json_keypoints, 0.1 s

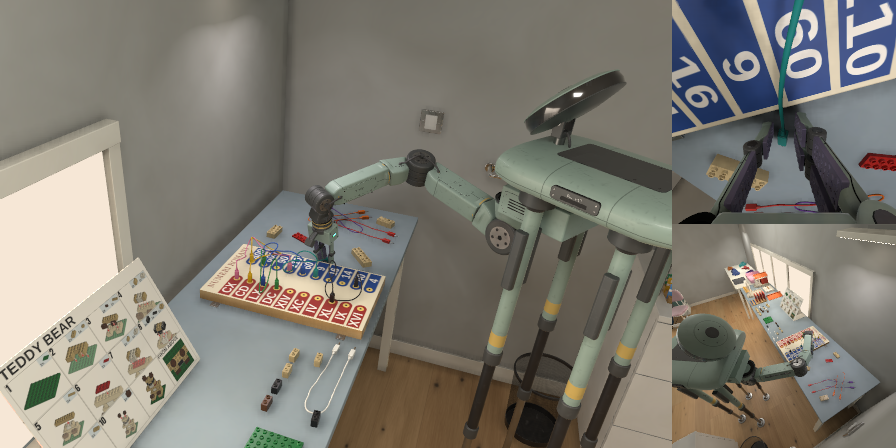R 660 335 803, 8 -24 -97, 95 30 1, 26. Base. Camera -531 1322 1749, 67 -57 -47, -62 -78 7
{"arm": {"points": [649.6, 364.6, 919.2, 637.6, 328.4, 803.1, 681.9, 342.3, 803.4]}, "base": [0.0, 0.0, 0.000]}

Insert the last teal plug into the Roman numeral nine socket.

{"arm": {"points": [649.7, 364.7, 919.2, 650.2, 332.3, 803.2, 669.3, 338.3, 803.3]}, "base": [0.1, 0.1, 0.000]}
